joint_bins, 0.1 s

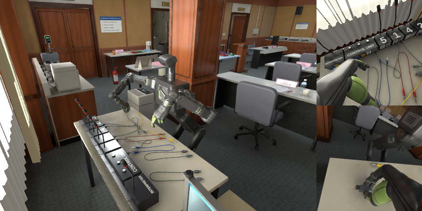R joints 99 71 -122 99 -63 95 59, 295 -392 829, -10 -14 -98, -84 55 1, 10, tips 14 32 124, 24 56 126, 6 57 125, -10 40 61, -21 40 55. L joints 71 77 -37 106 -78 101 -138, 380 343 1078, -33 -36 -87, -93 -1 36, 96, tips 15 12 123, 23 -106 124, 6 -106 125, -10 -40 66, -21 -39 60. Torso joints 366. Base. Camera 978 1203 1642, -51 -76 -40, -83 56 0

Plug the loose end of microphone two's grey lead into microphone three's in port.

131 121 131 129 125 138 117 0 128 128 128 128 128 128 128 128 128 128 128 127 128 128 127 128 128 128 128 128 128 128 255 128 128 128 128 128 128 128 128 128 128 128 128 128 128 128 128 128 128 128
